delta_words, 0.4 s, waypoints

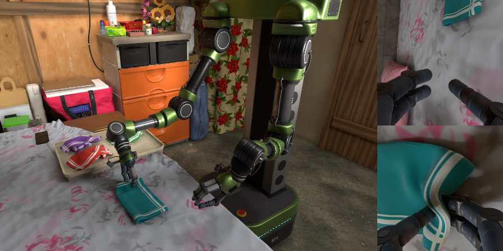R -251 695 928, 13 98 -17, -60 21 77, 4, tips 0 -12 145, 12 9 146, -12 9 146. L 35 591 681, -83 52 -22, 45 84 29, 21, tips 0 19 146, 12 -18 146, -12 -18 146. Base. Camera 1192, 0 41 91, 100 0 0

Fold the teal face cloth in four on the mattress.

R right 11 up 36 near 15 tipnear 2 cw 1 tipleft 1 close 4t500529483i500478489m500478488 L right 0 open 1t500500500i500500500m500500500 B500500500
